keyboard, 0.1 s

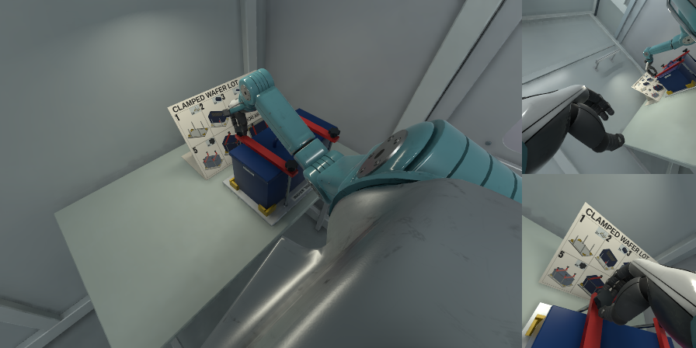R -71 467 613, -1 100 0, -43 0 90, 24, tips 8 25 124, 22 66 125, 3 64 125. L -370 378 -165, -2 76 64, 9 64 -76, 40, tips 15 -20 124, 22 -74 125, 4 -74 125. Base. Head -54 49. Camera 1414, 0 75 66, 100 0 0

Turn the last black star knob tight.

R> r1 e1 x15
